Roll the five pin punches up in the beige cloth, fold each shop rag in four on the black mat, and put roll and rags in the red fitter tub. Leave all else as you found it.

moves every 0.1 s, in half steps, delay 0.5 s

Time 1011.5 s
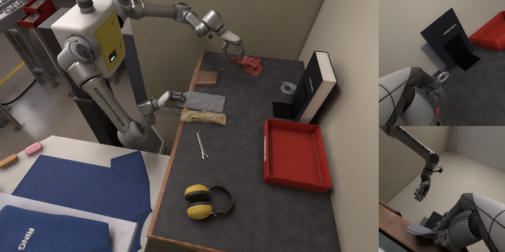C551 R491722480594532510532405503000t517544635i527553635m506555636r489551632e434694395 L561678517514599496405514528054t513484634i525414636m507413635r489413631e488655602

R518462496504500523500t504529487
R520464495504500523500t504529487
R522466494505500524500t504529487
R525468493506500523500t504529487e519464483
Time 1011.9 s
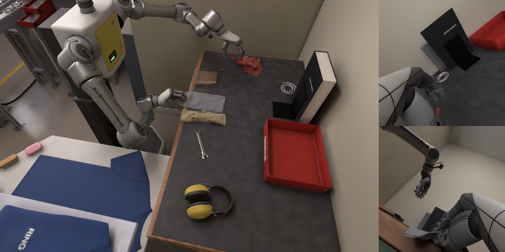C551 R492717480590543510543410501000t517544635i527553636m506555636r489551632e435691392 L561678517514599496405514528054t513484634i525414636m507413635r489413631e488655602

R525472493506500522500t503529487e521462484
R527474492504500523500t503529487e519464485
R529474491505500524500t503529487e519464485 L497498499
R531476490505500524500t503529487e519462485
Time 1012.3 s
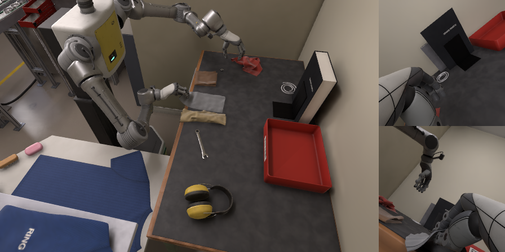C551 R496711479581558512559419498000t517544635i527554636m506555636r489551632e437685388 L561678517514599496405514528054t513484634i525414636m507413635r489413631e488655602

R531480490504500523500t503529487e518462487
R532484492504500523500t503529487e519462489
R533486491505500524500t503529487e519460489
R535488490505500524500t503529487e519458489
